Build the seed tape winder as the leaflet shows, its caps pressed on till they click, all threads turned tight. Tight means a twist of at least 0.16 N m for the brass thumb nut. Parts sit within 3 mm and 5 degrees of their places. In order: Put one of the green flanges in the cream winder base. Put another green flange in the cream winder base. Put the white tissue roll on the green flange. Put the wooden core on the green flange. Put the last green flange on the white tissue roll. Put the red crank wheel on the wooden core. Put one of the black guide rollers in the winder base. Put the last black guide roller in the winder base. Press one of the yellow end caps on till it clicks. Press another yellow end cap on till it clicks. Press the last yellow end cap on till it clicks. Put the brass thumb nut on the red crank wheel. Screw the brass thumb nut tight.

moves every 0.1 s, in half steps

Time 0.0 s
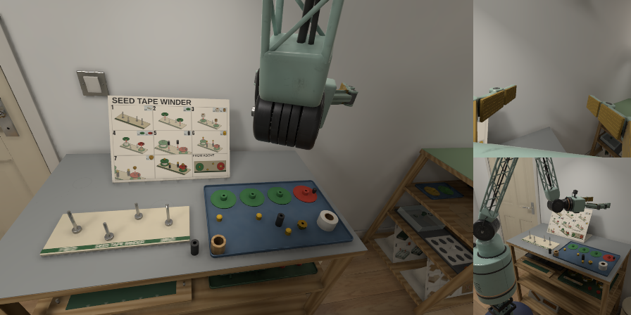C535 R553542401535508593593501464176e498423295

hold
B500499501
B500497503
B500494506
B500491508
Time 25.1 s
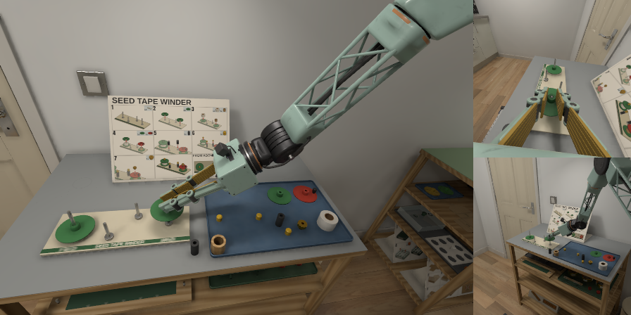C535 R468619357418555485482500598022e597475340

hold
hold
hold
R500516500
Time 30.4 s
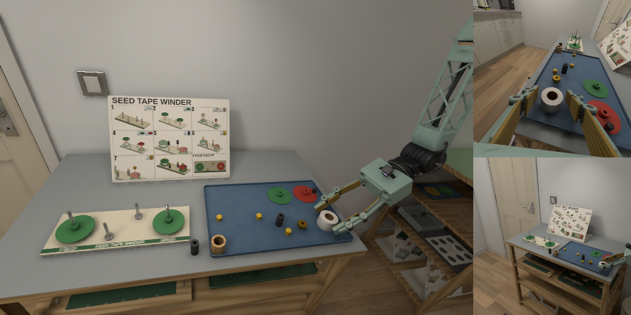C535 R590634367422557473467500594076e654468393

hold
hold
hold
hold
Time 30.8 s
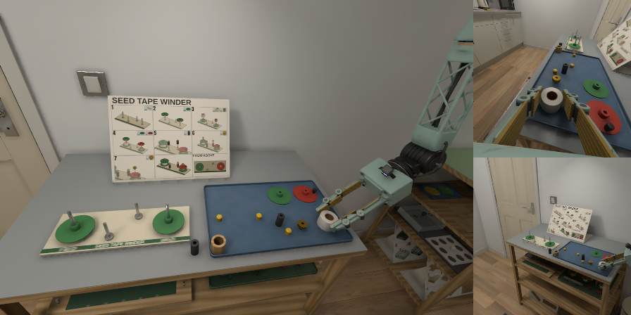C535 R590634367422556472467500594054e654468393

hold
hold
hold
R490480499
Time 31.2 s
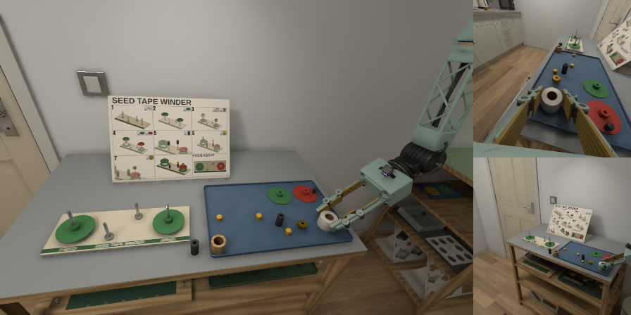C535 R590634367422556472467500594052e654468393

R473462498
R444452493
R418452493
R404450490
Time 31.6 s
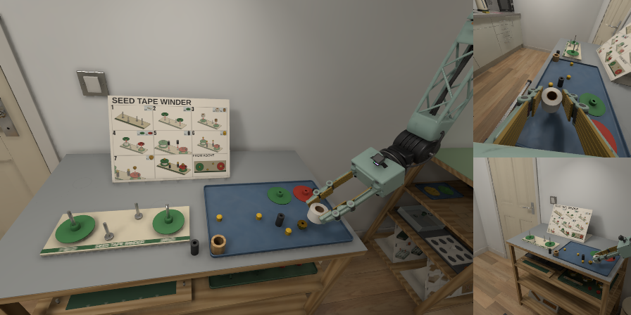C535 R576623365423557472466501594052e649459381

R401448489501502502500
R401450489
R401450489501504502500
R398454491
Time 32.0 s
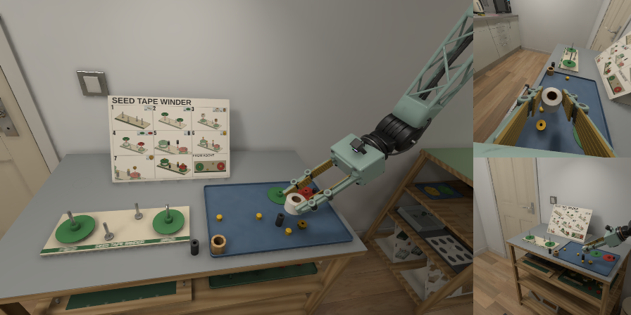C535 R554613363423557473467501594052e641451365

R394462489
R392474490
R391482488
R388490488502504503500
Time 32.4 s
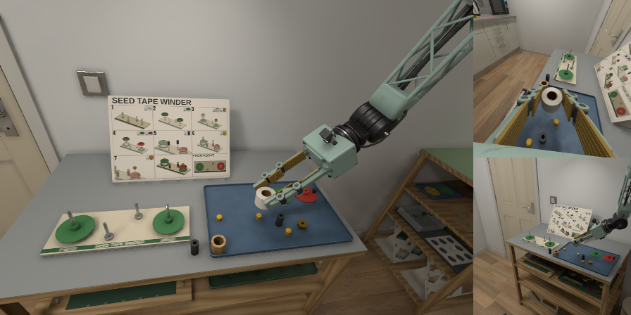C535 R531607360423558472467501594052e633450354

R388496488
R389500489
R389502492
R387500489500504504500
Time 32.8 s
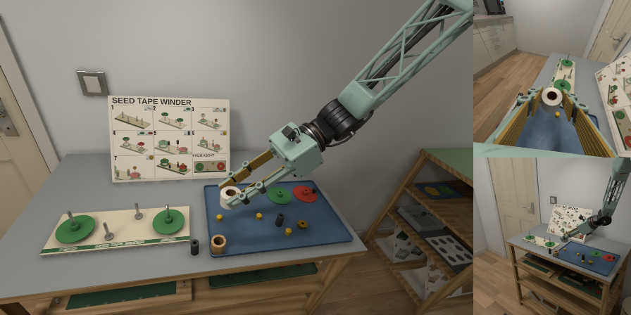C535 R506607357423557473467501595052e621455348

R388502488
R389500489502506503500
R389500489
R388500488
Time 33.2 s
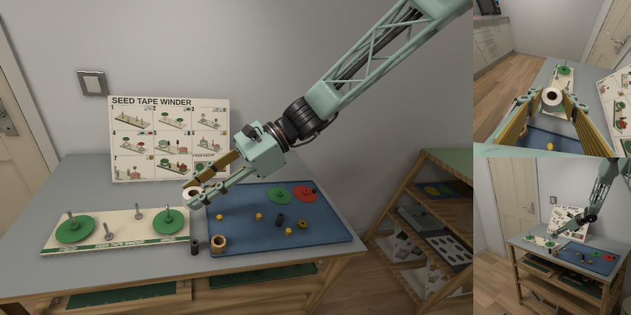C535 R482607355422558474469501595052e610462343

R388502490
R388502490
R388502490
R388502490500506504500
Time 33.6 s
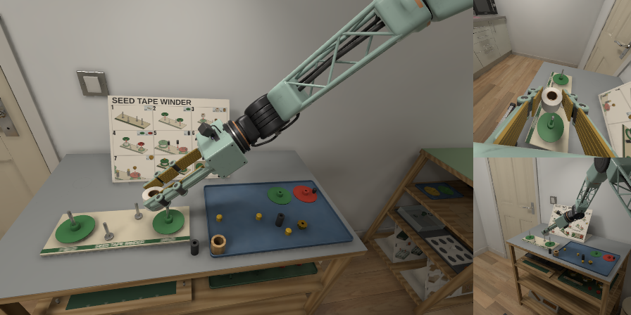C535 R457607352423558474469501595052e599472339

R387500489
R388500490
R388502490
R388502490
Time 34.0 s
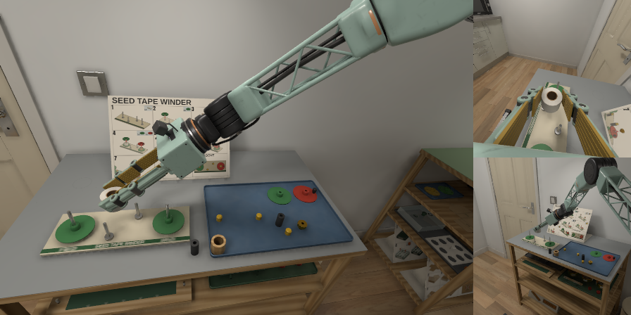C535 R433607349423558475470501595052e588486335

R387500489
R388502490502506506500
R398506491
R425516493502504506500
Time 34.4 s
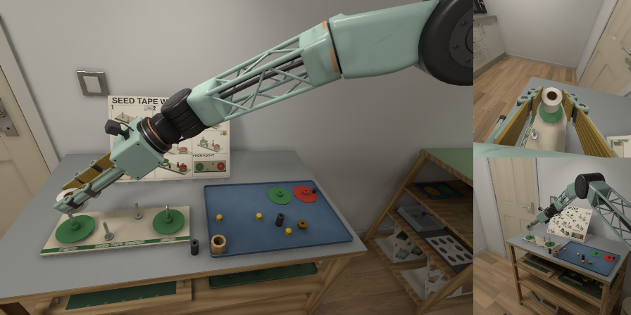C535 R411608347423559476471501596052e577503332

R457522499
R481516500
R494508502
hold
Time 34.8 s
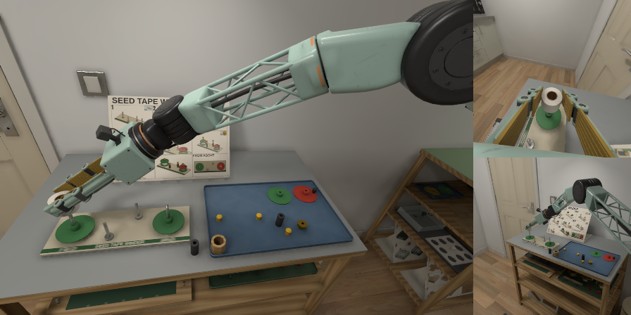C535 R407610346421557477472500596052e574510331

hold
hold
hold
R498516501
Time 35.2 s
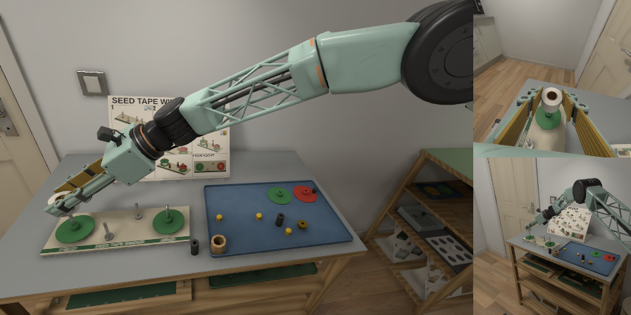C535 R407611347421556477472500596052e574510331

R499534503
R499552503
R501556502
R500548500
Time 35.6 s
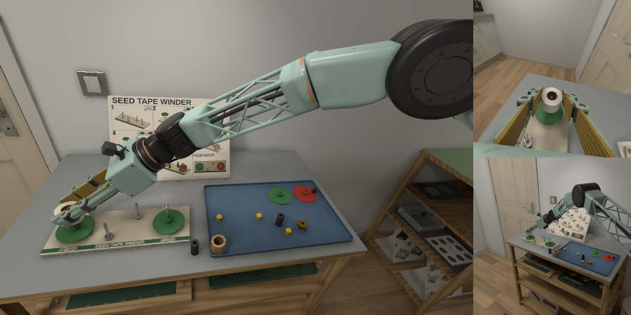C535 R407622347421557477472500596052e572516332

R500536500
R500516500
R500504500
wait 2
R500502500
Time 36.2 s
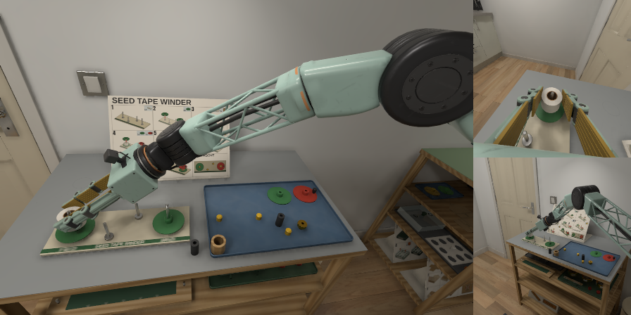C535 R407625347421556477472500596052e571519332

R500506500
R500510500
R500510500
R500510500
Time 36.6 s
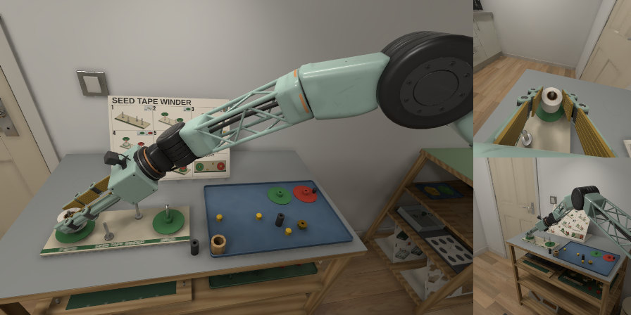C535 R407626347421556477472500596052e571520332

R500512500
R500516500
R500512500
R500506500500500500514
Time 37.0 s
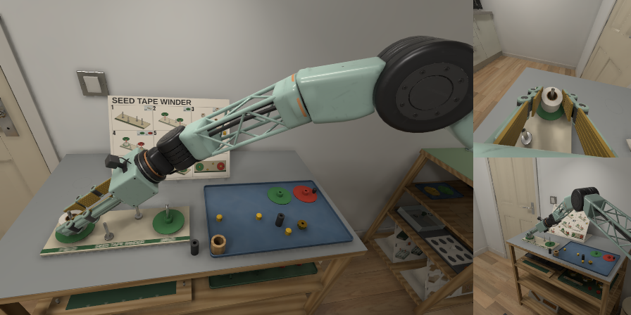C535 R407629347421556477472500596052e570521333

hold
R500500500
hold
hold
hold
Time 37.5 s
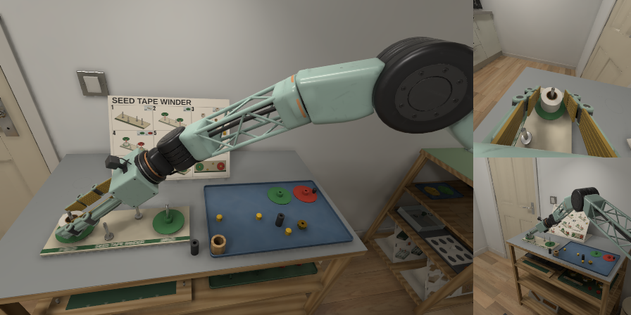C535 R407629347421556477472500596066e570522333

R511484503
R525468506
R542452507
R557454504499500498494
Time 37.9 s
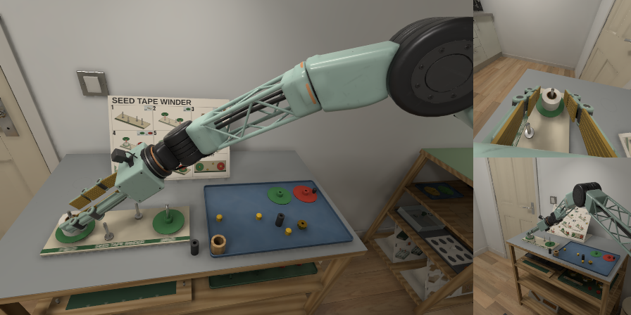C535 R412623348420556477472499596066e573513333

R577462499499500498500
R594470495
R601478491501500497500
R603478487
